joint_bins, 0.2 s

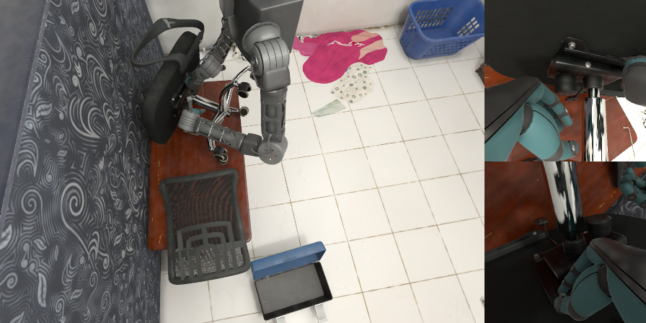R joints -11 9 -56 118 -45 -101 -36, 283 -97 687, 28 -85 -45, 50 52 -69, 0, tips 15 36 124, 17 56 126, 7 43 68, -10 40 60. L joints 2 41 -35 115 64 -73 33, 287 94 667, -69 -38 -62, -73 42 55, 22, tips 15 -29 124, 21 -66 126, 4 -66 125, -12 -66 122. Torso joints 243. Base. Camera 322 795 1839, -12 -32 -94, -95 32 1

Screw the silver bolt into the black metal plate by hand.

113 155 127 152 127 170 166 0 128 126 129 127 131 129 128 129 127 128 129 128 128 127 128 128 128 128 128 59 128 128 128 128 128 128 128 128 128 128 128 128 128 128 128 128
